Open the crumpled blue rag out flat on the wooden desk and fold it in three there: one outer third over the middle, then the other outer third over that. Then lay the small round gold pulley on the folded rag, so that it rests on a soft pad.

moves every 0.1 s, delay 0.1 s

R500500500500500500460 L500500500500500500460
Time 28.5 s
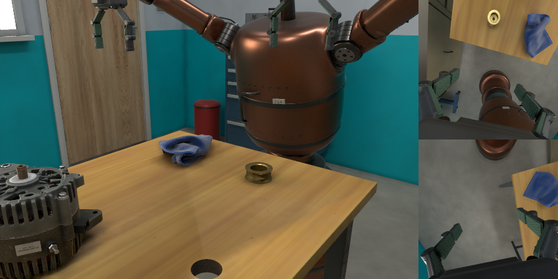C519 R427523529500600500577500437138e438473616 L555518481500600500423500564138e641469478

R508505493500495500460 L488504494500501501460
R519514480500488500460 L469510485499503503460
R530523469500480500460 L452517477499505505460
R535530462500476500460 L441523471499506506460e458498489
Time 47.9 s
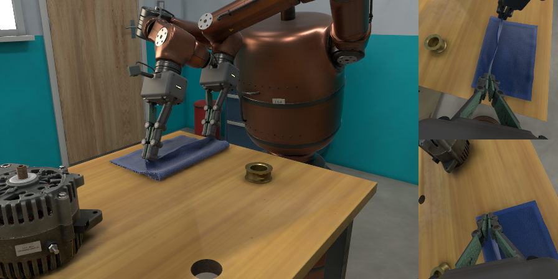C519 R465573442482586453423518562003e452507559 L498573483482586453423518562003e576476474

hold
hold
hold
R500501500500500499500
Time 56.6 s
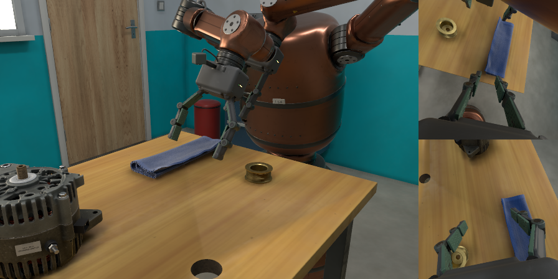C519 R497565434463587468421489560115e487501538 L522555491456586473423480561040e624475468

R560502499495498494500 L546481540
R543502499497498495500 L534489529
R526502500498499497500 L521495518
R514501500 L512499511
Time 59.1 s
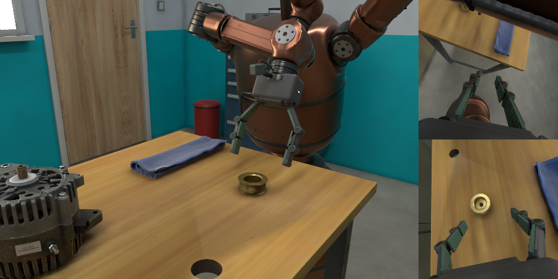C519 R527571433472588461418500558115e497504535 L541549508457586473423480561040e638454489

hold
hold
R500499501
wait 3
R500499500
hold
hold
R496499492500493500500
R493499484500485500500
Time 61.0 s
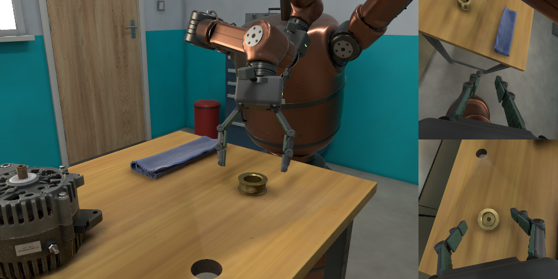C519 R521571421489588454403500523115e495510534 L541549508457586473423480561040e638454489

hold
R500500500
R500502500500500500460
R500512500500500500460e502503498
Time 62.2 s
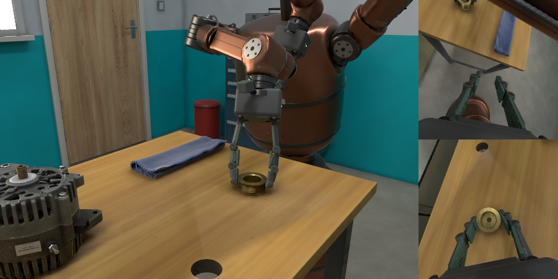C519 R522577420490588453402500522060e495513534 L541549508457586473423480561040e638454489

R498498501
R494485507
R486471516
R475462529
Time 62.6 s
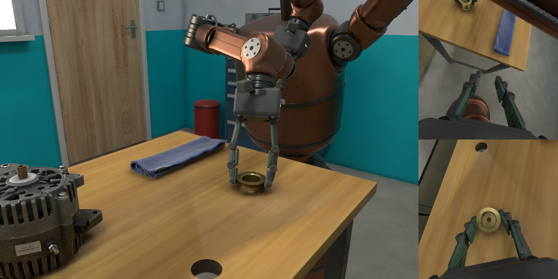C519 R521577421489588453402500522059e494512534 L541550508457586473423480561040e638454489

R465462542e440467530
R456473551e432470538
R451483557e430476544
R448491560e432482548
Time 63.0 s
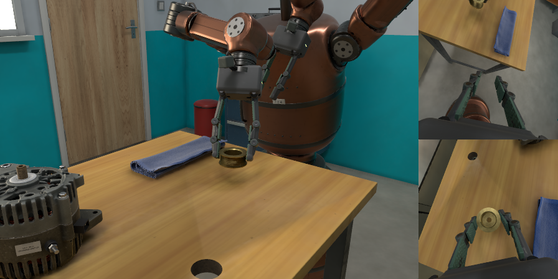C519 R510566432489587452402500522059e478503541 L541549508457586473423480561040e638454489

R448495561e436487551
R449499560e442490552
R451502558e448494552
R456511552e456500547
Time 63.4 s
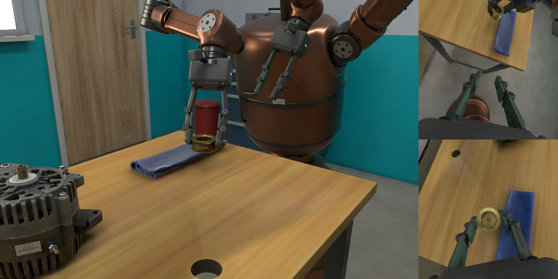C519 R492565452489587453402500522059e454498560 L541549508457586473423480561040e638454489

R463521545
R473527532
R483526520
R492517511
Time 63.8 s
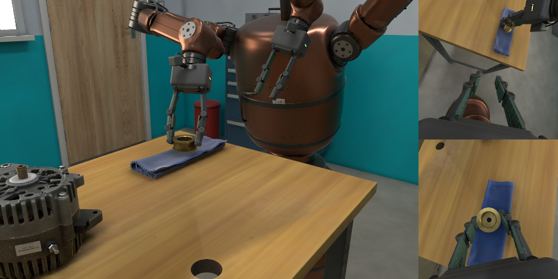C519 R483571463490588453402500522059e445500569 L541549508457586473423480561040e638454489

R498509505
R499503502
hold
hold
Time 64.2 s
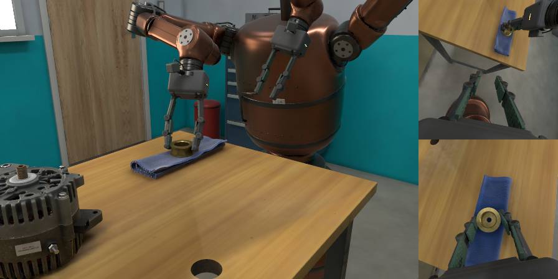C519 R482574464490588453402500522059e443502571 L541549508457586473423480561040e638454489

hold
R500500501500500500531
hold
hold
hold
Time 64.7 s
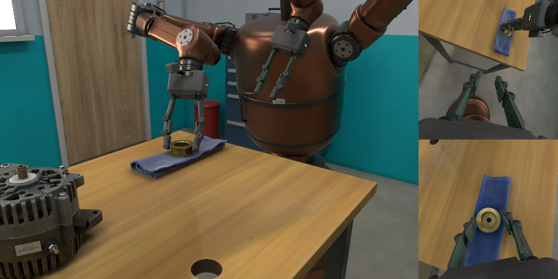C519 R482574464490588453402500522071e443502571 L541549508457586473423480561040e638454489

hold
hold
R500498500
R501486502
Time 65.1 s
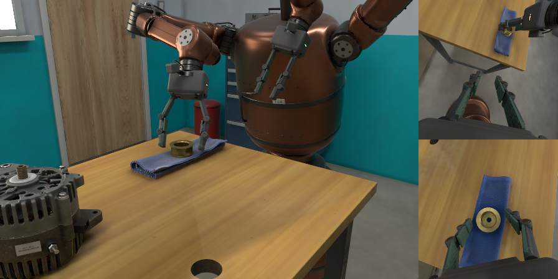C519 R482574464490588453402500522090e443502571 L541549508457586473423481561040e638454489

R501473504
R502459508
R503452513
R505449520e500469517
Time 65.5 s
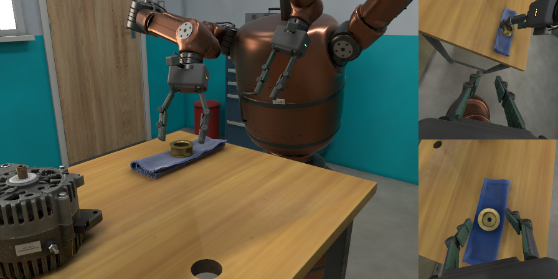C519 R482567466490588453402500522090e443497574 L541549508457586473423480561040e638454489

R506448527e499466522
R508449533
R509453535
R507466527
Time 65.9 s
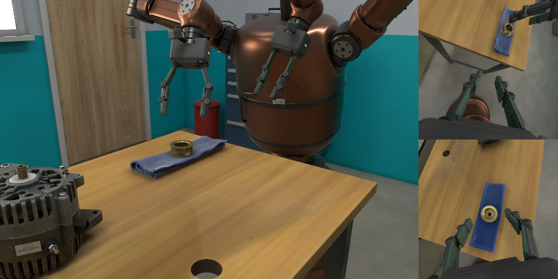C519 R483553472489588453402500522090e442490579 L541549508457586473423480561040e638454489

R504480517
L500500500
hold
hold
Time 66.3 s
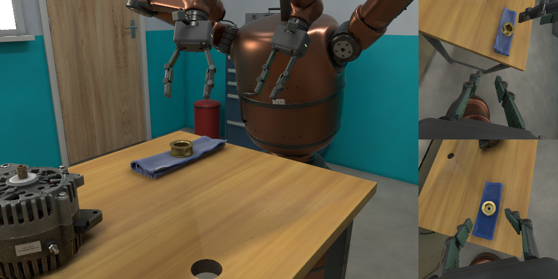C519 R485545479490588453402500522090e441485584 L541549508457586473423480561040e638454489

hold
hold
hold
hold
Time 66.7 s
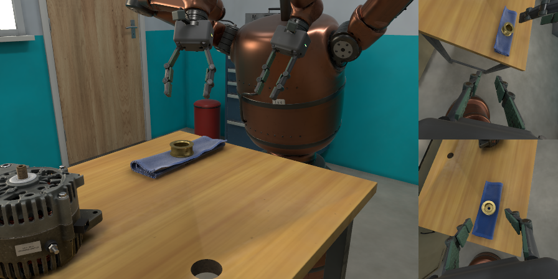C519 R485544479490588453402500522090e441485584 L541549508457586473423480561040e638454489

hold
hold
hold
hold
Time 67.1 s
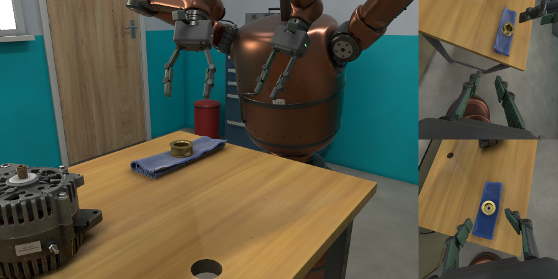C519 R485544479490588453402500522090e441485584 L541549508457586473423480561040e638454489

done
